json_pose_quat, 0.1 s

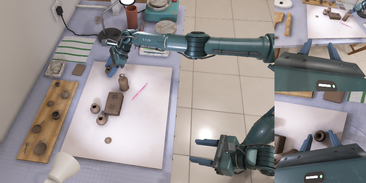R 497 -756 32, 53 -20 -83, -34 -94 1, 55. L 484 -192 127, 43 -75 -50, -87 -50 -1, 55. Camera 777 -41 854, -31 -51 -80, -82 58 -6
{"right": {"position": [0.497, -0.756, 0.032], "rotation": [0.054, 0.942, -0.163, 0.290], "gripper": 0.055}, "left": {"position": [0.484, -0.192, 0.127], "rotation": [0.246, 0.750, -0.436, 0.433], "gripper": 0.055}}

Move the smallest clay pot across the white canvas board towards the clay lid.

{"right": {"gripper": 0.052}}
